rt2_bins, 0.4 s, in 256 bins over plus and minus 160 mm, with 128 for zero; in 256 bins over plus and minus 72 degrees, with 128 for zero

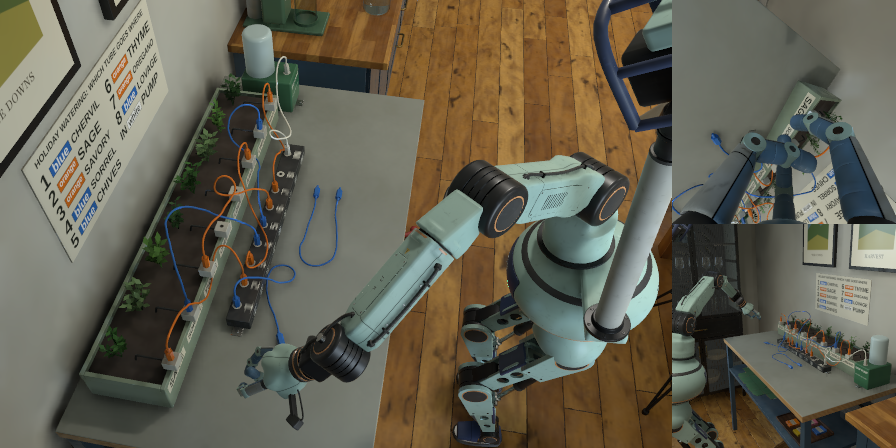R 574 475 972, 67 -3 -74, 74 -7 67, 24, tips 0 26 110, 15 8 146, -15 9 147. Base. Camera 330 960 2072, 11 -63 -77, -98 -18 1

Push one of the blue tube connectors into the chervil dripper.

0 130 79 113 147 166 105 212 128 128 128 128 128 128 128 128 128 128 128 128
